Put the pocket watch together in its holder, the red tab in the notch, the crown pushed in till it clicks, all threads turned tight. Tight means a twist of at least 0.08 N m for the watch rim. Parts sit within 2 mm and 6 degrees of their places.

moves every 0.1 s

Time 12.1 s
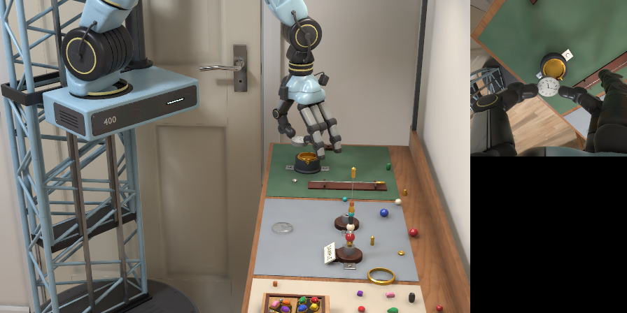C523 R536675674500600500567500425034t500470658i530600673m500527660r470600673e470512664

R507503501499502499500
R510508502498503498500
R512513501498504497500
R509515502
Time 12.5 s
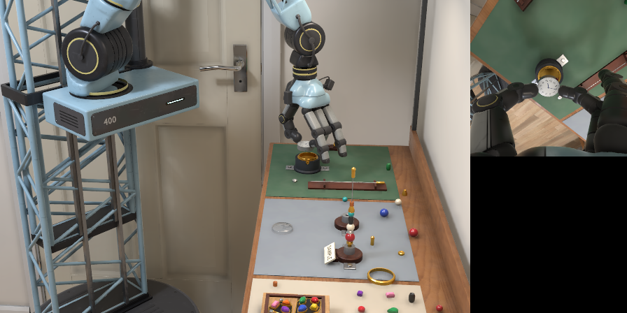C523 R540679674503600497563496422034t500470658i530600673m500527660r470600673e474513667

R505514501499501499500
R501511500t500504498m500496499
R500508500
R500506500
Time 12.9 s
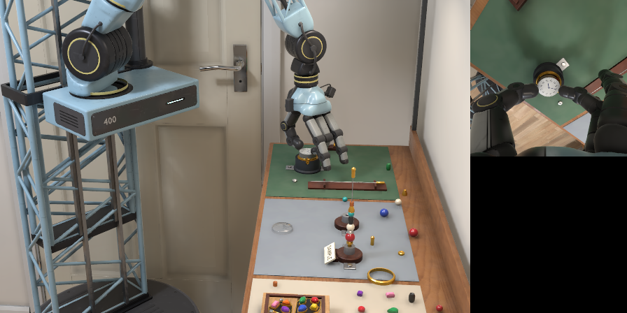C523 R541684675503600497563495422034t500470658i530600673m500528660r470600673e479516668

R500505499
R499505500
R500505500
R500503500
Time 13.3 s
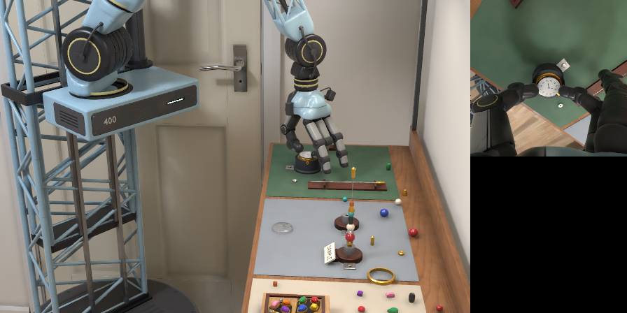C523 R541686675503600497563495422034t500471657i530600673m500528660r470600673e481517668

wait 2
Rt500501499m500497499
Rt500499500m500499500
Rm500501500
Rt500499500
Rt500498500m500502500
Rm500502500
Rt500494501i500502499m500505500r500502499
Rt500493501i500512493m500505500r500512493
Rt500493501i500515491r500515491
